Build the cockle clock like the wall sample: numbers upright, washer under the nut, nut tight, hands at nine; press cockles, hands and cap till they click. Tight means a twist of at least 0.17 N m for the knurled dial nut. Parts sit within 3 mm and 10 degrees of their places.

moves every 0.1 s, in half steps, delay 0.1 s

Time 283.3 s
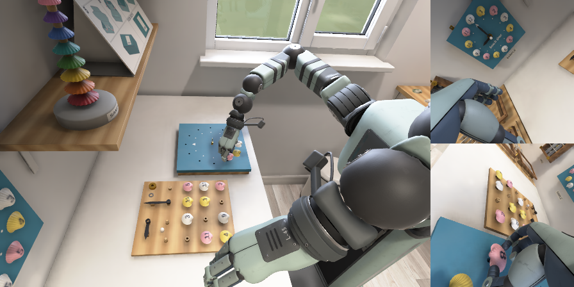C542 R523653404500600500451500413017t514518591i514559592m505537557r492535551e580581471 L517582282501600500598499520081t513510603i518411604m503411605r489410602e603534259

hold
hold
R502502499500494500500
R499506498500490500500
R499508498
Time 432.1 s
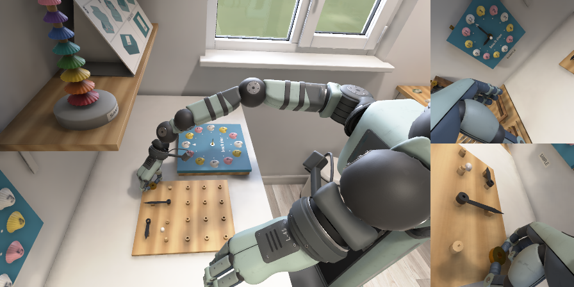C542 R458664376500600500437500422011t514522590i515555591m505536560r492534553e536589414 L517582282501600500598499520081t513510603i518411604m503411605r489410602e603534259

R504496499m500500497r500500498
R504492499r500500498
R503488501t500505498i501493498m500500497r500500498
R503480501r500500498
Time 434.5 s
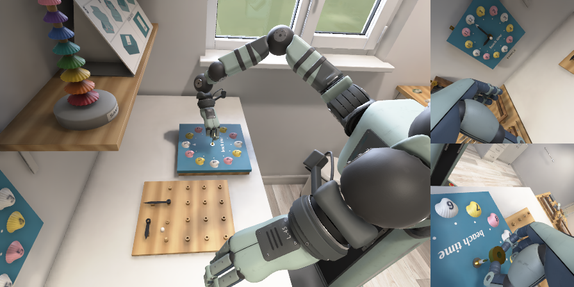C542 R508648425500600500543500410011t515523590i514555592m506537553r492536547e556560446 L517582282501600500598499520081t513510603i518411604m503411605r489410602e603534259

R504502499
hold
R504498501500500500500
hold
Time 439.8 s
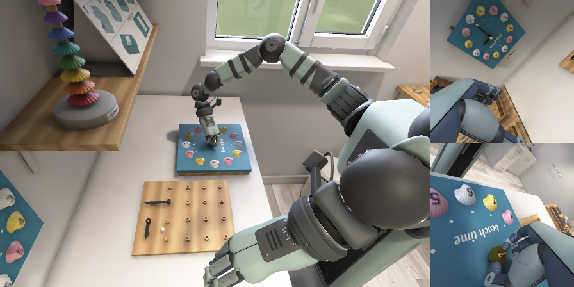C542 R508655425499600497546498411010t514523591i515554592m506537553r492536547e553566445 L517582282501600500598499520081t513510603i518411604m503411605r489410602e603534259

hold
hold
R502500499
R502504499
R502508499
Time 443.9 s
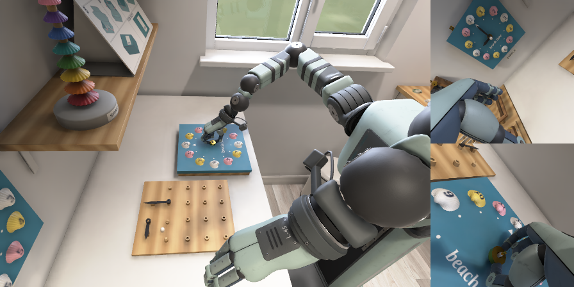C542 R508657426502600495400501499009t512523591i515553591m506537553r492536547e579576470 L518582282501600500598499520081t513510603i518411604m503411605r489410602e603534259

R500496494501582497500
R500498494501580497500t505509496i502491497e403438404
R501498496501582496500
R500498494501586496500
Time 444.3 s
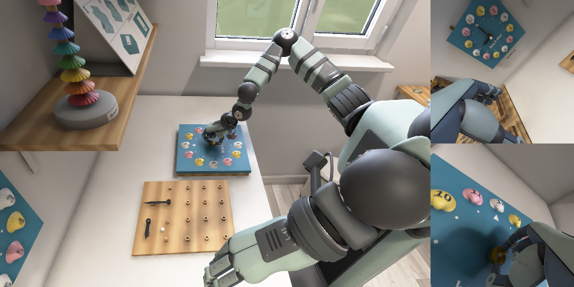C542 R509657426501600495417504555009t512523591i516553591m506537553r492536547e560562452 L518582282501600500598499520081t513510603i518411604m503411605r489410602e603534259

R498498492501596496500e420472372
R498498492500610494500e432476362
R498500494500616494500e448482359
R499498496503616495500e462498378
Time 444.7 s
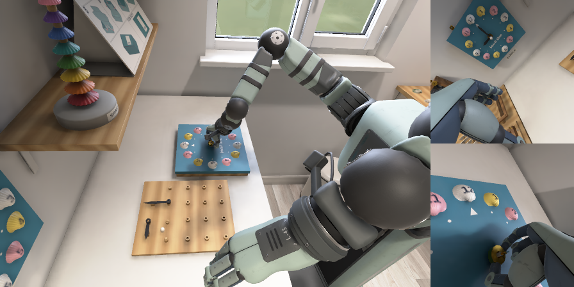C542 R509657425501600494477506597009t514523591i516552591m506537553r492536547e546557426 L517582281501600500598499520081t513510603i518411604m503411605r489410602e603534259

R497498499503614495500e468520403
R500498500500614494500e471534421
R500498500500614494500e475544434
R498500501500614494500e478556448
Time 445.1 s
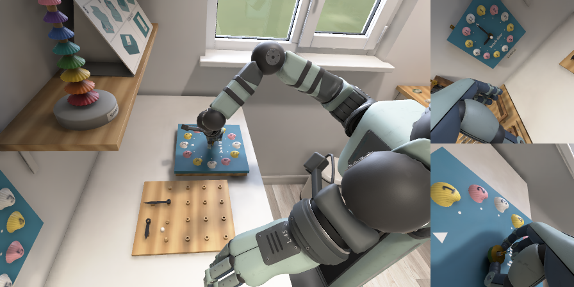C542 R508657424501600495564503577009t514523591i516552591m506537553r492536547e540563409 L517582281501600500598499520081t513510603i518411604m503411605r489410602e603534259

R501500502501614496500
R501500502501600496500e483562484
R501500504499560496500
hold
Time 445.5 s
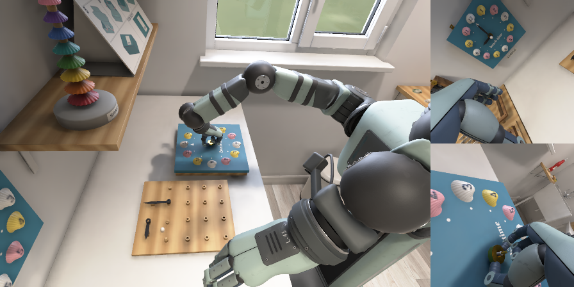C542 R508657424501600495595500532009t514523591i516552592m506537553r492536547e537573405 L517582281501600500598499520081t513510603i518411604m503411605r489410602e603534259

R504498505
hold
R502500506501498502500t502507497i500495498
R499502511501492502500t501502499i500499499
R498504515499482503500t500499500i501500500
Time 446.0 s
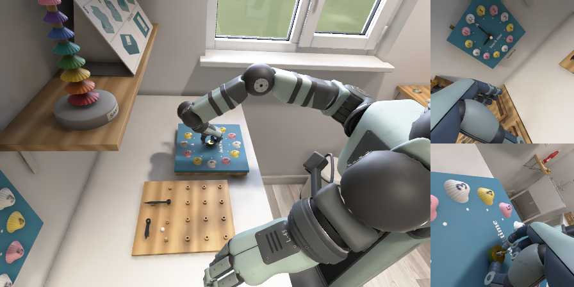C542 R508657424501600495595501532009t514523591i515552592m506537553r492536547e537573404 L517582281501600500598499520081t513510603i518411604m503411605r489410602e603534259

R500504515499468503500i501500500
R502504512501450502500t501499500
R501502510501424504500t502499499i500500499
R502500506499404504500t501496500i499503499
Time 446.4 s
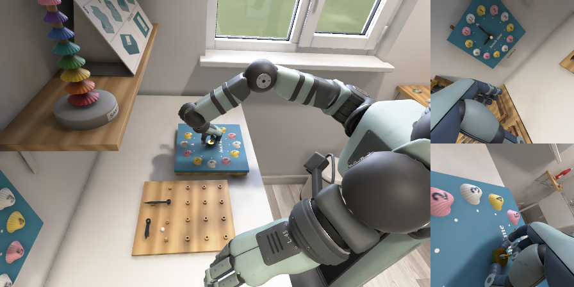C542 R507657426501600495577502564012t514521591i516554592m505537553r492536547e539567405 L517582281501600500598499520081t513510603i518411604m503411605r489410602e603534259

R503498503498394507500t500495500i498506499m500500503r500499503
R503500501500394506500t499496500m500499505r500498505
R503498501500394506500t500497499i499502500m500500506r500498505
R501498502500394506500t500501499m500500505r500499505
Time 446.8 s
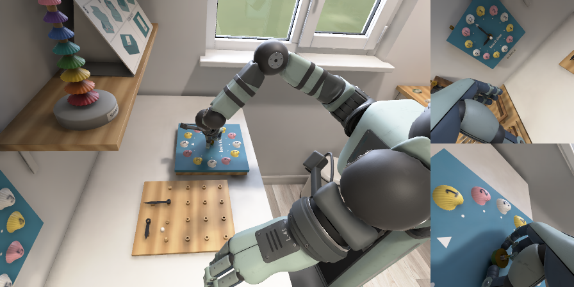C542 R507657427501600495510505599019t514516591i514560591m505537557r492534552e545553406 L518582282501600500598499520081t513510603i518411604m503411605r489410602e603534259

R501498502500394506500t500503500m500500505
R501500502500396506500e525464528
R499500503499396504500
R499498503499396504500r500500501
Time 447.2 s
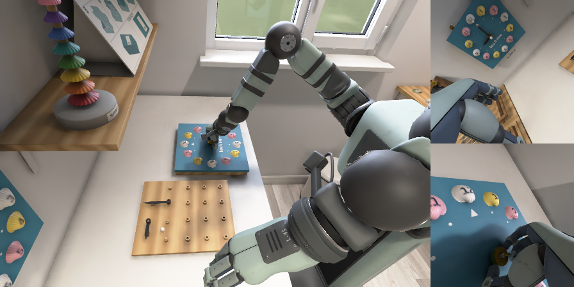C542 R507658427501600495445505584017t514519591i514559591m505537562r492533555e551545413 L517582281501600500598499520081t513510603i518411604m503411605r489410602e603534259

R499498503500402506500
R501498502498406507500
R500498500499408504500
R500498500499408504500
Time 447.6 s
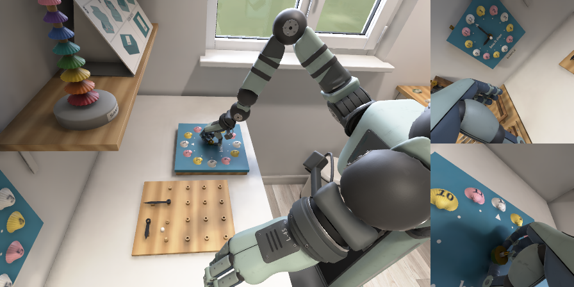C542 R507658427501600495404503528016t514519591i514559591m505537562r492533556e559544433 L517582282501600500598499520081t513510603i518411604m503411605r489410602e603534259

R499498498500404506500
R499498498498398507500
R499498498498394507500
R501498497500392506500
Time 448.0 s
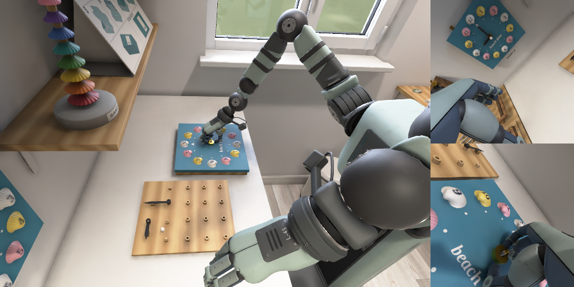C542 R507658427501600495409499458016t514519591i514559591m505537562r492533556e562550446 L517582282501600500598499520081t513510603i518411604m503411605r489410602e603534259

R501498497500394506500
R501498496499394504500
R503498495499394504500
R505498496499394504500
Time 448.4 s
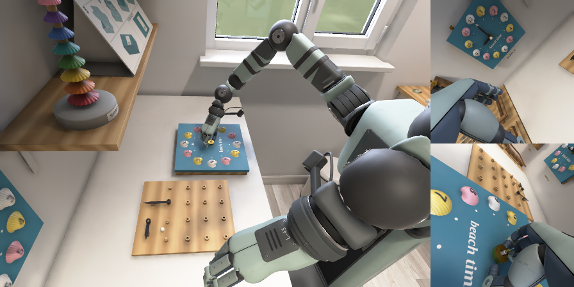C542 R506658426501600495474495404016t514519591i514559591m505537562r492533556e555560445 L517582282501600500598499520081t513510603i518411604m503411605r489410602e603534259

R505498496499396504500
R505498496499396504500
R504498499499422504500
R504498501501464502500
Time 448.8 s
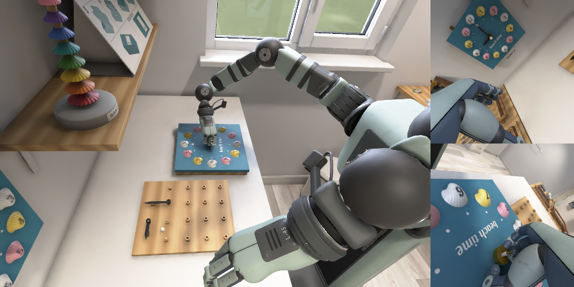C542 R507658426501600495539495408016t514519591i514559591m505537562r492533556e547572440 L517582282501600500598499520081t513510603i518411604m503411605r489410602e603534259

R504498499500492500500
hold
hold
hold
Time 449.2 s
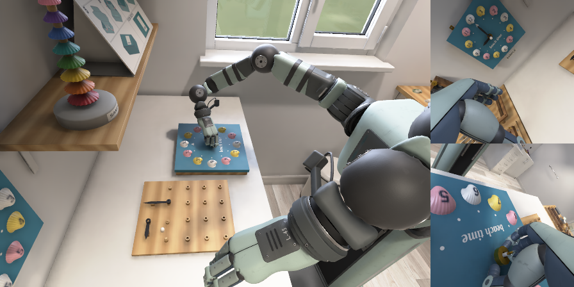C542 R507658426501600495546495412016t514519591i514559591m505537562r492533556e547572440 L518582282501600500598499520081t513510603i518411604m503411605r489410602e603534259

R505498496500506500500t500504500i500496500
R506496494500512500500t501505500i501495500
R505496496500514500500i501495500
R504498499500516500500t500499500i500499500
